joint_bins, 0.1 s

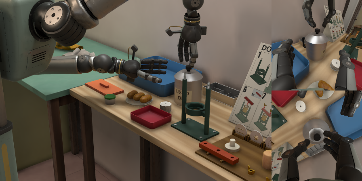R joints -41 135 25 94 -57 31 83, 556 -410 1025, 5 6 -100, 68 73 7, 38, tips 0 -29 145, 23 27 146, 0 27 146, -23 27 146. L joints 33 4 -66 91 -8 -16 122, 512 -307 965, 41 -90 -13, -91 -41 -1, 126, tips 0 76 145, 23 -74 147, 0 -74 147, -23 -74 147. Torso joints 733. Base. Camera -899 -1193 1584, 75 54 -38, 57 -82 -2

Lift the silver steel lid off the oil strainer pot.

127 128 128 128 129 127 128 78 128 128 128 128 128 128 128 128 128 128 128 128 128 128 128 128 128 128 128 255 128 128 128 128 128 128 128 128 128 128 128 128 128 128 128 128
